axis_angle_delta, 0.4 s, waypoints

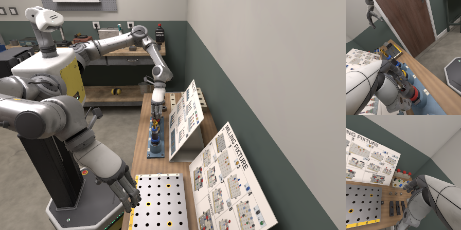R 413 -617 294, 0 0 -100, 81 -59 0, 104, tips 9 -10 133, 25 112 135, 7 113 135, -11 113 131. L 522 -4 125, -1 2 -100, 16 99 2, 48, tips 13 -18 134, 25 -83 135, 6 -83 135, -12 -84 132. Base. Camera 524 -952 735, 8 83 -55, 100 -10 0

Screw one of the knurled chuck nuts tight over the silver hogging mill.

right position: -0.1 -0.1 -0.1
left position: -0.1 -0.1 0.2; rotation: -0.04 -0.03 1.00 25.5; thumb: 0.0 0.0 0.0; ring: 0.0 0.0 0.0
base: 0.0 0.0 0.0
